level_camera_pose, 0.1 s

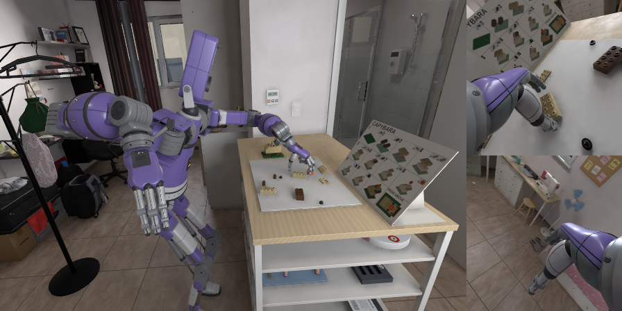R -179 288 416, 0 100 0, 38 -1 -92, 96, tips 15 -12 123, 21 106 124, 4 106 125, -13 107 122. L 296 508 1006, 0 100 0, -92 0 39, 78, tips 15 0 124, 24 -93 125, 6 -94 125, -10 -40 66. Base. Camera 553, -2 38 93, 100 6 0
R455572354500600500538499408096t500500500i500500500m500500500r500500500 L574627502500600500408500539078t500500500i500500500m500500500r500500500 B500500500

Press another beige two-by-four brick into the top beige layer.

L574630502500600500408500539078r500499499
